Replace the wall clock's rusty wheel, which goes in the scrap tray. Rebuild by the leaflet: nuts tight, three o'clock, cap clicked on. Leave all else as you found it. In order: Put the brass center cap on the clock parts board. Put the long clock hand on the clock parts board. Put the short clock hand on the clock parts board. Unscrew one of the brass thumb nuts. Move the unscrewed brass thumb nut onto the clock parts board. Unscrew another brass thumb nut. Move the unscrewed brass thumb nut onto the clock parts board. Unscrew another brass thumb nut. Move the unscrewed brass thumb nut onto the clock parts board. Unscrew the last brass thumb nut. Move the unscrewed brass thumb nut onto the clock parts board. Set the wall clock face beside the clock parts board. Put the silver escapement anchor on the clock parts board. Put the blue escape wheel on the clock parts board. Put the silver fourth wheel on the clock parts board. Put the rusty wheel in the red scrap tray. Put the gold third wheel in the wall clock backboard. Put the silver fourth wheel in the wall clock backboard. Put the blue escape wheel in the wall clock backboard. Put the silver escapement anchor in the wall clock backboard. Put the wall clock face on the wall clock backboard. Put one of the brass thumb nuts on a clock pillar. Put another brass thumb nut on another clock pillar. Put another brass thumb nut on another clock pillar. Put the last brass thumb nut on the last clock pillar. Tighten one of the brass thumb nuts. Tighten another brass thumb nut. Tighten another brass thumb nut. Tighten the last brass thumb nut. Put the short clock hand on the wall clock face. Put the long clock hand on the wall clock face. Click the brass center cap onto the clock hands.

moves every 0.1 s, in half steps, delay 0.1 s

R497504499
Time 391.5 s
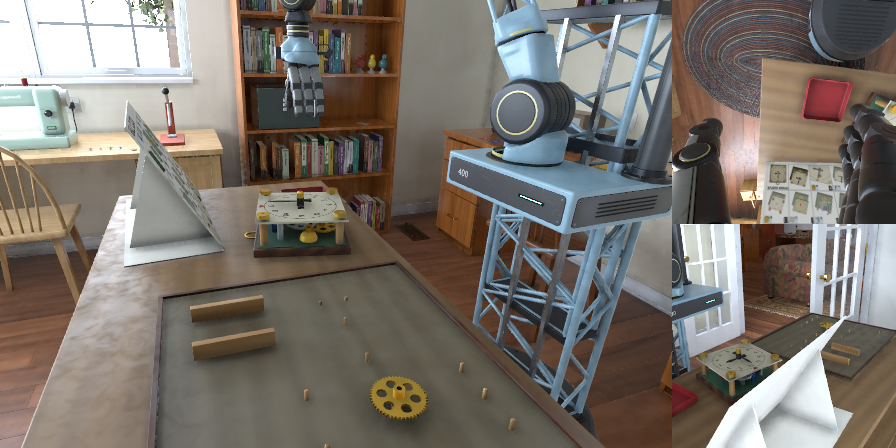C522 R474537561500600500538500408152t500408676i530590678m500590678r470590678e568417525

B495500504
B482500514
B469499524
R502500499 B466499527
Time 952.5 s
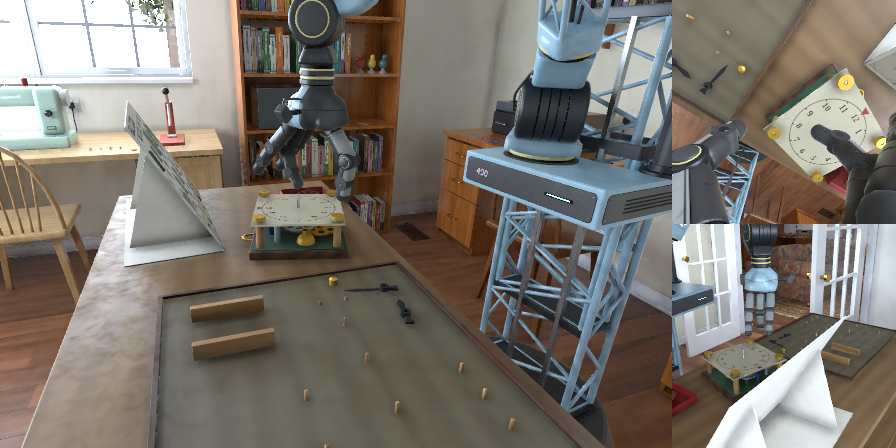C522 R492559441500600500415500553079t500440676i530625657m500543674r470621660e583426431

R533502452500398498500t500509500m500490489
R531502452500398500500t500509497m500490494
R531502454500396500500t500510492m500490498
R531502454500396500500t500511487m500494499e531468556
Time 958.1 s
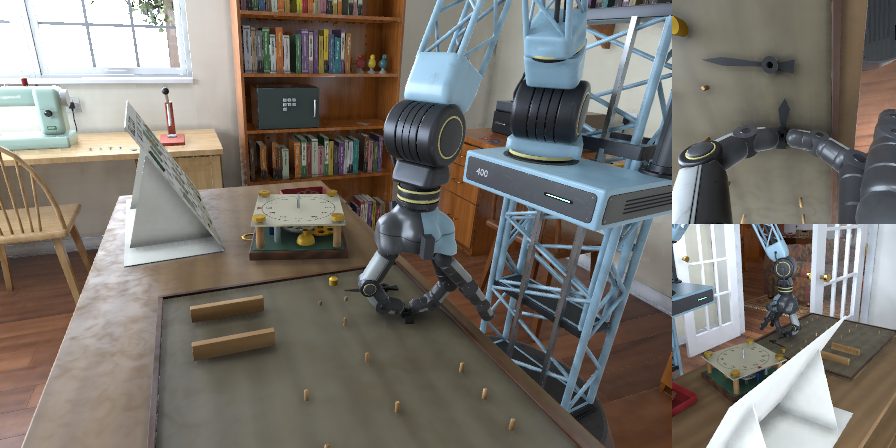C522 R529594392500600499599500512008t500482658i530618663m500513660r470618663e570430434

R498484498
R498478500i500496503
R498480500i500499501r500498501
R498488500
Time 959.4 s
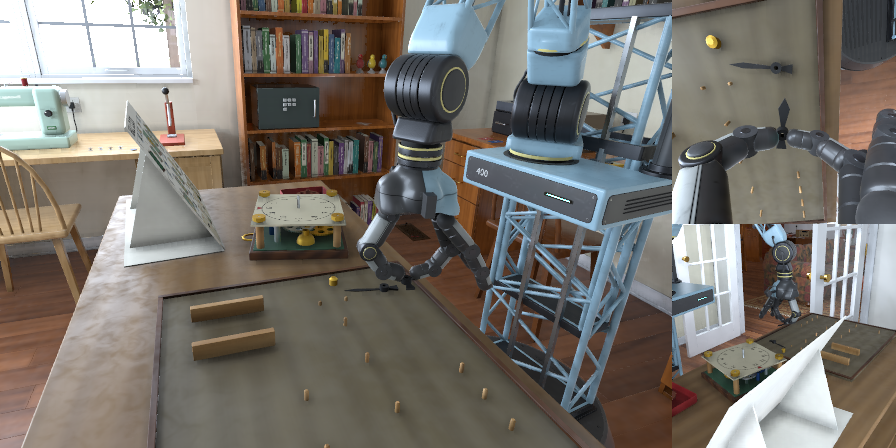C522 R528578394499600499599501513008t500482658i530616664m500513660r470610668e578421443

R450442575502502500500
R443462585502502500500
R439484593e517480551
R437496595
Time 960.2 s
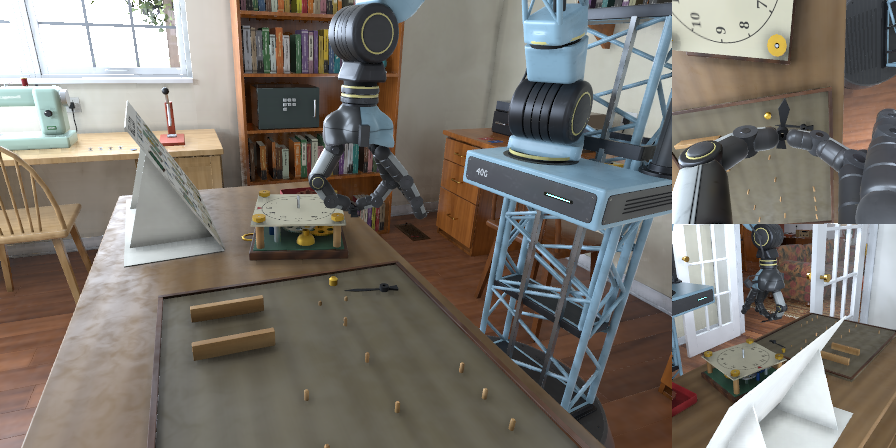C522 R507563427498600500599502511008t500482658i530616664m500513660r470610668e578415461

R437502595504500502500
R439502593
R450502575502502502500
R458504562
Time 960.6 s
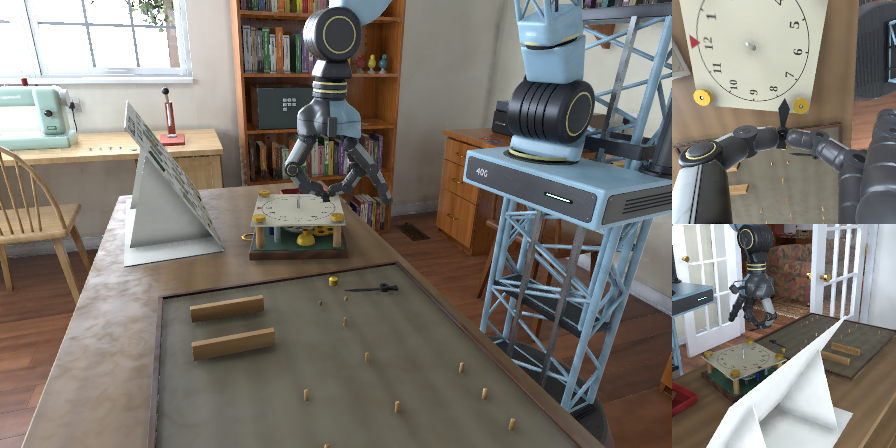C522 R495563446498600501599502511008t500482658i530616664m500513660r470610668e572416467

R465504552e503490544
R465504550e499490556
R463506552e497492560
R463510552502500502500e497494556
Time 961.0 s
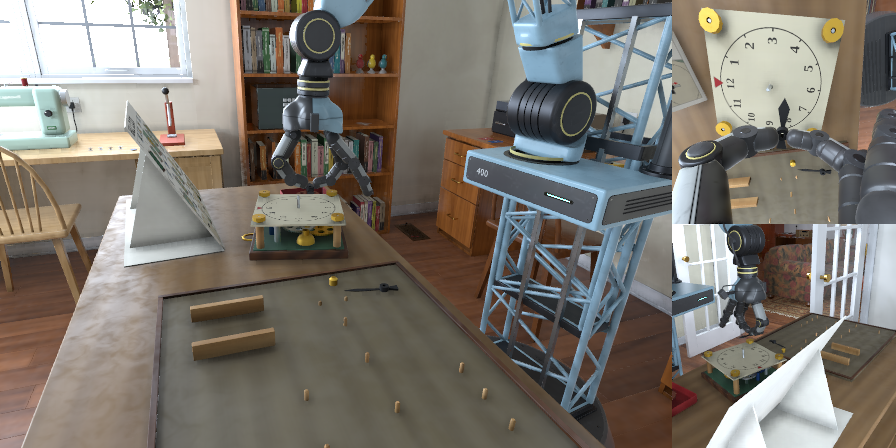C522 R487564458497600501599503510008t500482658i530616664m500513660r470610668e567417473

R469516546e497496548
R478526531e498498532
R487530515
hold
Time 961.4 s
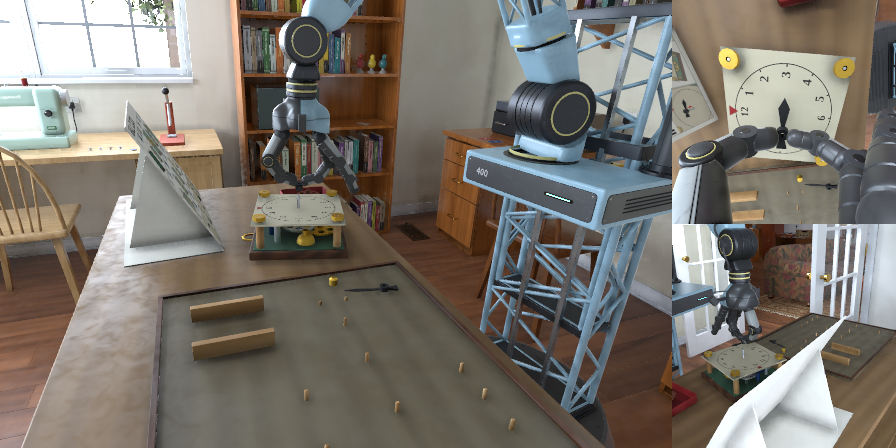C522 R482566467496600502599503510008t500482658i530616664m500513660r470610668e561418481

hold
hold
R498504498
hold
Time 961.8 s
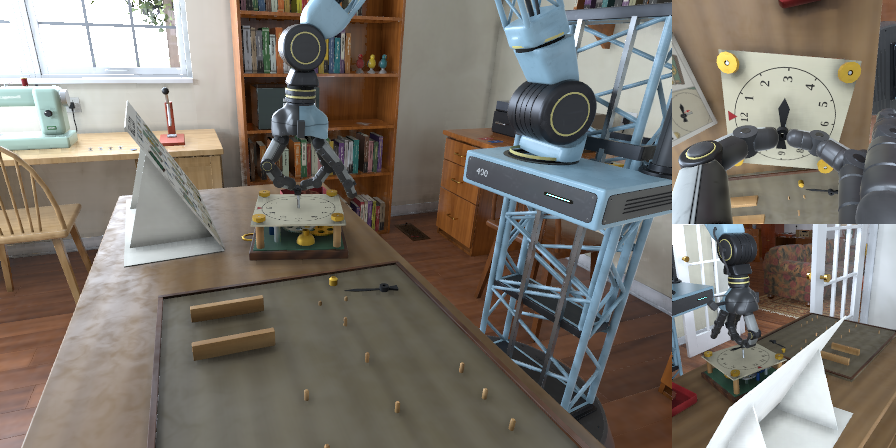C522 R481568468496600502599504510008t500482658i530616664m500513660r470610668e559419481

hold
R500508500
R500514500e517490517
R500516500e515492521
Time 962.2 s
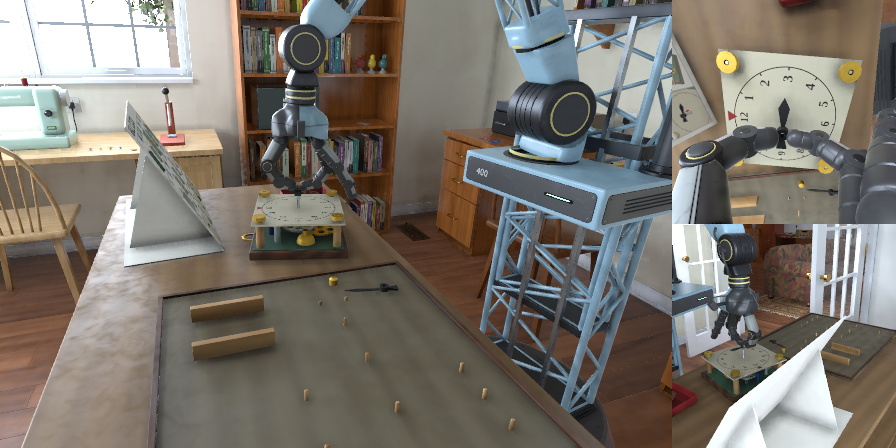C522 R481569467496600502599504510008t500482658i530616664m500513660r470610668e559419481

R498514500e515490521
Re519490515
hold
hold
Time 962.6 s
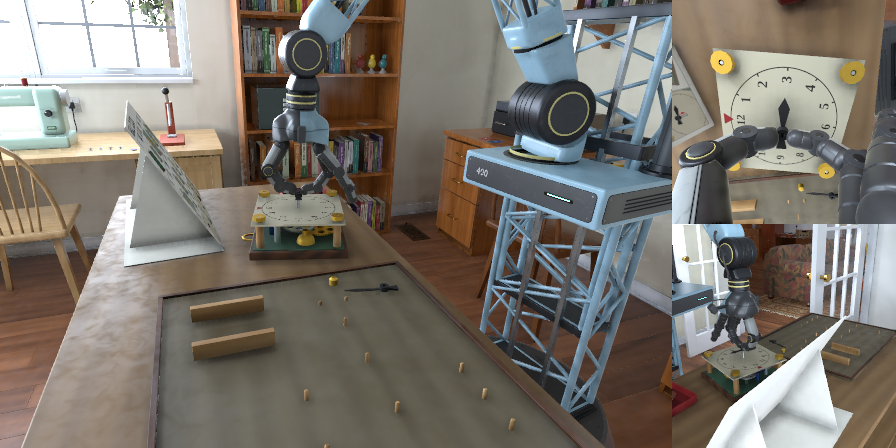C522 R481571467496600502599504510008t500482658i530616664m500513660r470610668e557420483

hold
hold
R496512500498502498500
R496520500498502496500e507496518
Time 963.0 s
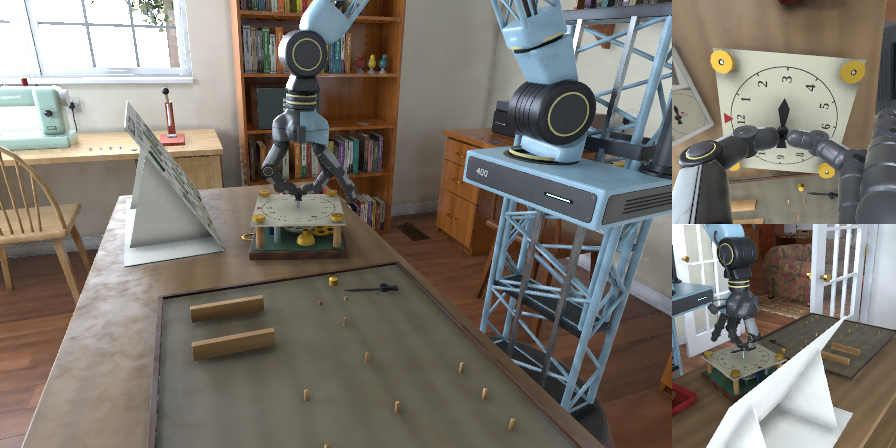C522 R481571467496600502599504510008t500482658i530616664m500513660r470610668e557420483

R496524500498500496500e503498524
R498524500496500496500e503496526
R498522500e505496522
R496520498e509494521
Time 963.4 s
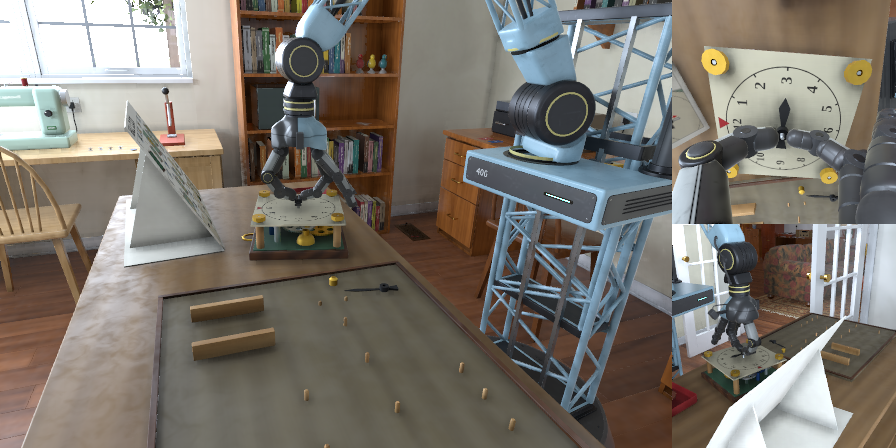C522 R481575468499600500600501510008t500482658i530616664m500513660r470610668e553422486

R498514498
R498506498
hold
hold
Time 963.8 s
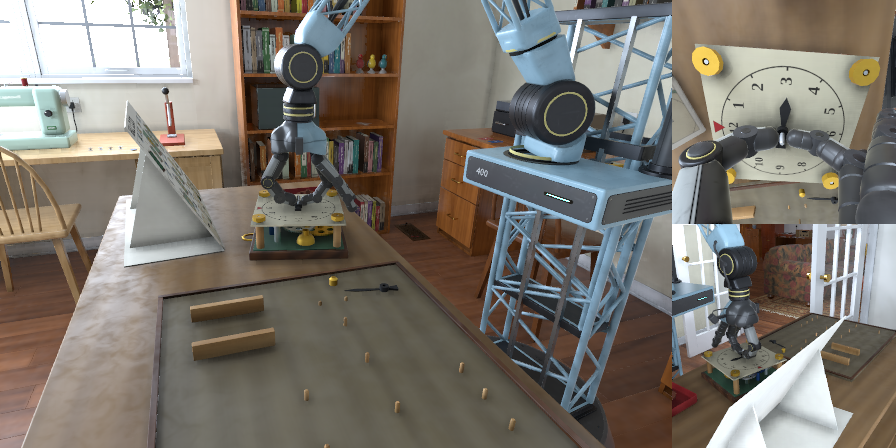C522 R481577467499600500600501509008t500482658i530616664m500513660r470610668e551423488

R498504500500498498500
R498504500500494498500e521488519
R498504500500494500500e521488523
R498502500500494500500t500502499m500497498e523486523
R498502498t500501500m500499500e523486515
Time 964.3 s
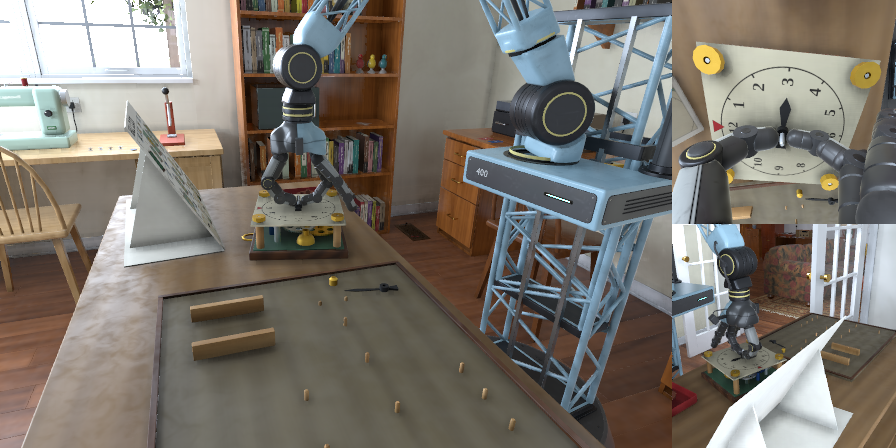C522 R481577468500600500599500512008t500482658i530616664m500513660r470610668e551424490

Rt500499500m500501500
hold
Rt500498500m500502500
Rt500497500i500503497m500505500r500505497
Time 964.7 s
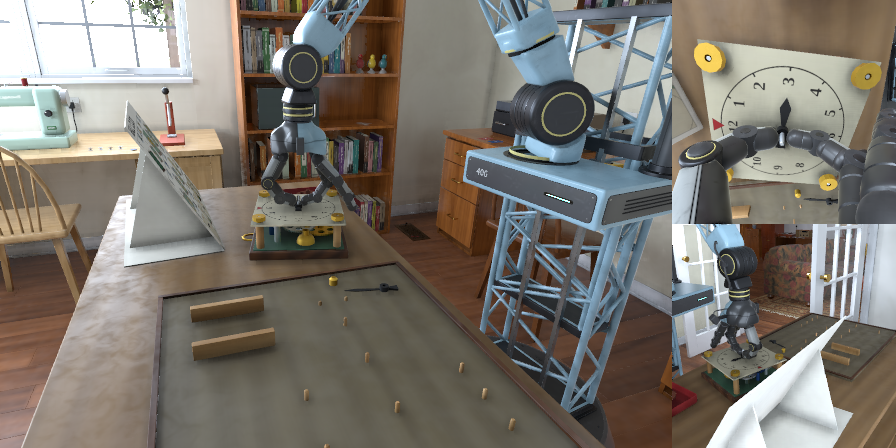C522 R481577467500600500599500514009t500481659i530616664m500514660r470610668e550424491

Rt500494500i500506495m500508500r500510493
Rr500511492
Ri500508493m500505500r500509493
Rr500506495
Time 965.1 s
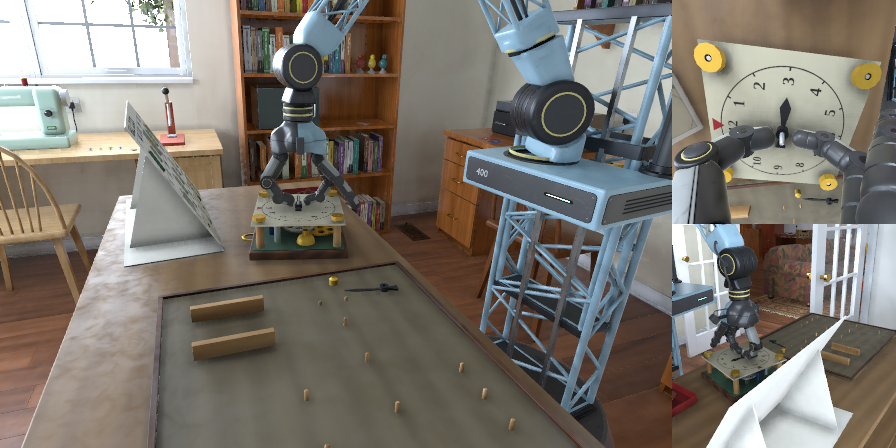C522 R481577467500600500599500514021t500476659i530620661m500521660r470620661e550424491

hold
Ri500503497
Ri500504497
hold
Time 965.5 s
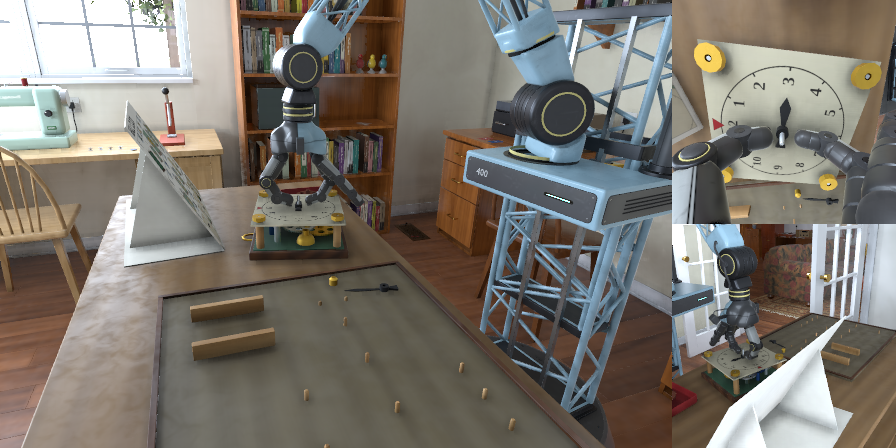C522 R481577467500600500599500514024t500475658i530622660m500522660r470624657e550424491

Ri500503497
Ri500501499
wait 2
R496486500e535478518
R498466498500502500500e547472525
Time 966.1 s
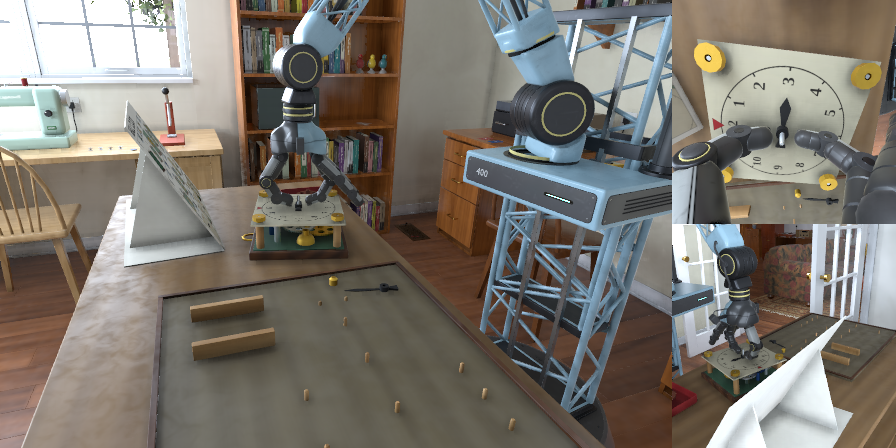C522 R481577467500600500599500514024t500475658i530625657m500522660r470624657e550424491

R507444488500508500500e567462516
R518438473500520500500
R535456446500542500500
R552482423500560500500
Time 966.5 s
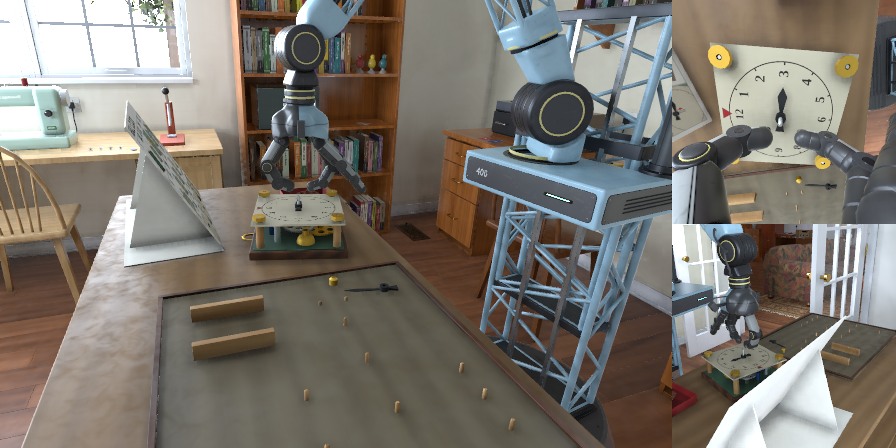C522 R483567465499600500600501507024t500475659i530625657m500522660r470624657e557420493

R559502411500568498500
R559504413500568498500
R559504415500568498500
R559502415500568500500
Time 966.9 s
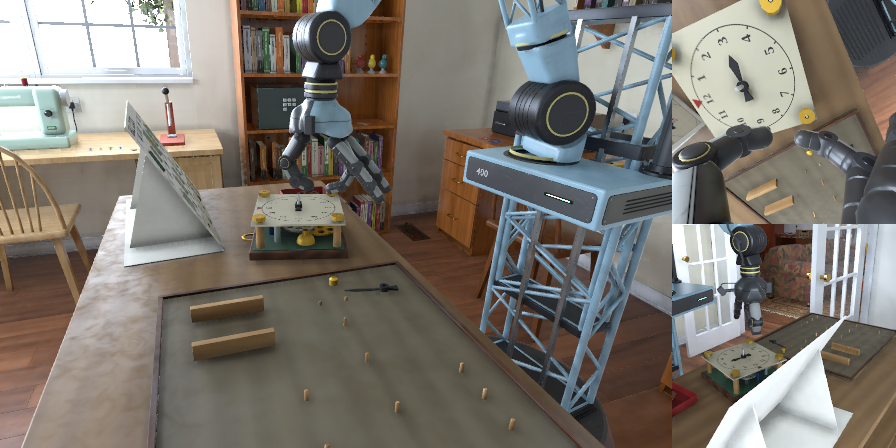C522 R494565449499600500593501464024t500475659i530625657m500522660r470624657e565416483

R559502413498568500500
R561504415498568498500
R559506417498568498500
R559510415500568498500
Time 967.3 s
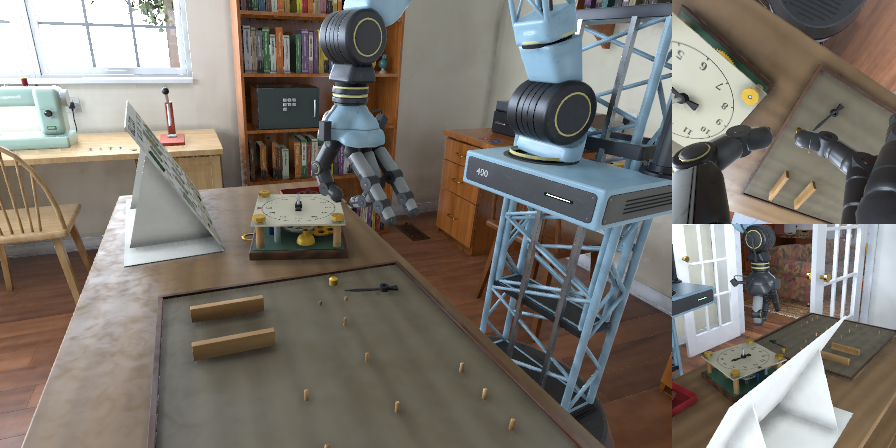C522 R507565433499600500566500425024t500475659i530625657m500522660r470624657e571415475

R557526419500564498500
R550548425500558500500
R537572442498546500500
R524584463498530500500
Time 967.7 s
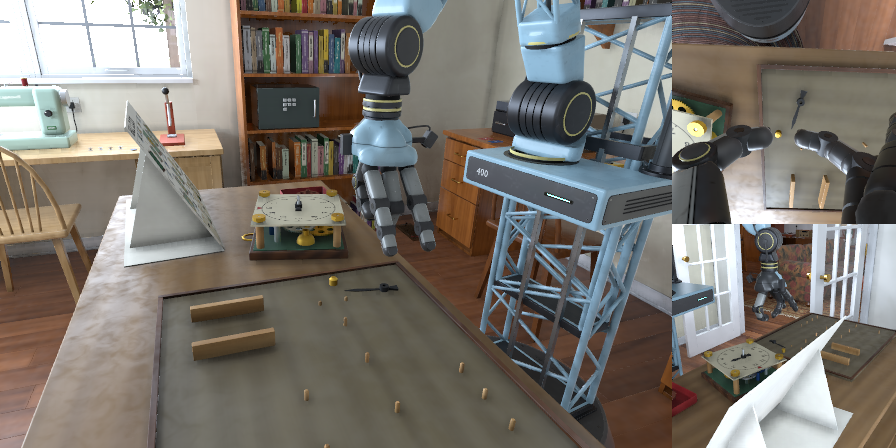C522 R519569417499600500526501403024t500475659i530625657m500522660r470624657e573416465

R511578483498514500500
R502562492
R498538498498500500500
R498518500
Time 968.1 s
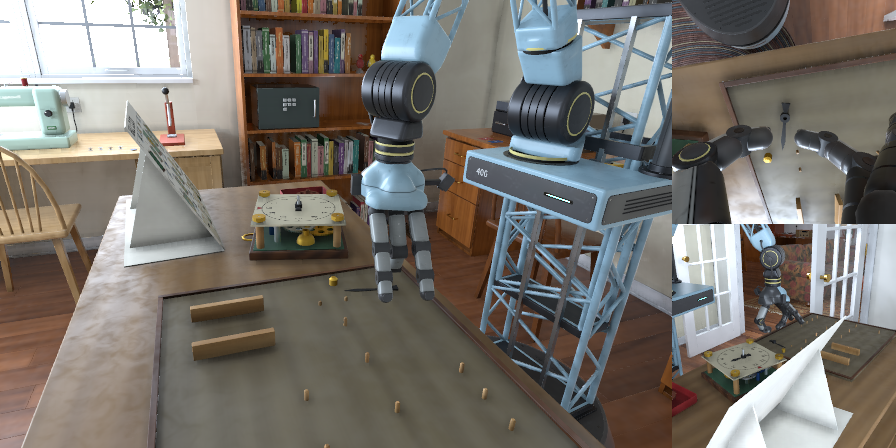C522 R522584411499600500512500401024t500475659i530625657m500523660r470624657e566422456

hold
R498502500500500500500
hold
R498506500
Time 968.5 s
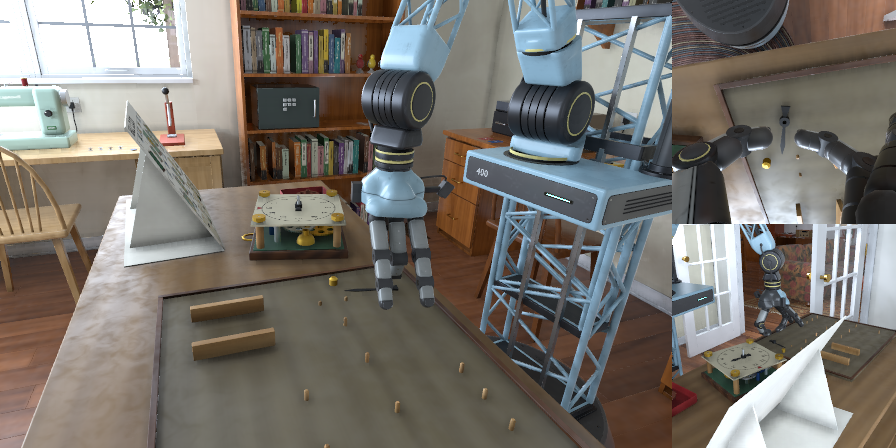C522 R522586411500600499512500401024t500475659i530625657m500523660r470624657e564422455

R498516498
R498528496
R496534494
R498534494500502500500
